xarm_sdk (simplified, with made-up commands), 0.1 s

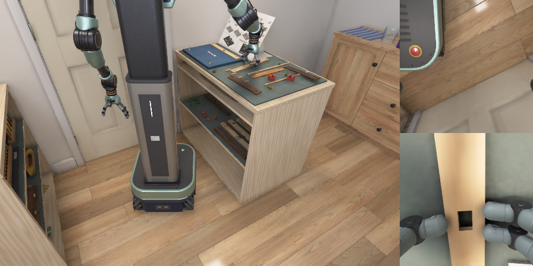R 362 -574 814, 0 0 -100, 79 62 0, 30, tips 0 -25 129, 12 22 130, -12 22 130. L 80 284 609, 0 6 -100, 3 100 6, 126, tips 0 75 145, 12 -74 147, -12 -74 147. Base. Camera -1190 -236 1480, 78 0 -62, 0 -100 0
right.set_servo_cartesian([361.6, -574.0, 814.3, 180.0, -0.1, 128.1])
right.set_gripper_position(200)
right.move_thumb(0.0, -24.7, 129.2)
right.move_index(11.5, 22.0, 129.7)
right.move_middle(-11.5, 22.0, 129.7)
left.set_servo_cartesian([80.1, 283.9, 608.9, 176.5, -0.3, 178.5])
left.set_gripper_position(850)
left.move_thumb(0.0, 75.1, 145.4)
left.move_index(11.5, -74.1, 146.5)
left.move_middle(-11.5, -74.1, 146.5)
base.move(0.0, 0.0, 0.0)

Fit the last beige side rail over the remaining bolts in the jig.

right.set_servo_cartesian([361.2, -574.3, 824.8, 180.0, 0.0, 128.0])
right.set_gripper_position(100)
right.move_thumb(0.0, -11.1, 122.5)
right.move_index(11.5, 10.0, 125.5)
right.move_middle(-11.5, 10.0, 125.5)
left.set_servo_cartesian([79.9, 283.9, 608.9, 176.5, -0.4, 178.5])
base.move(-0.2, 0.1, 0.0)
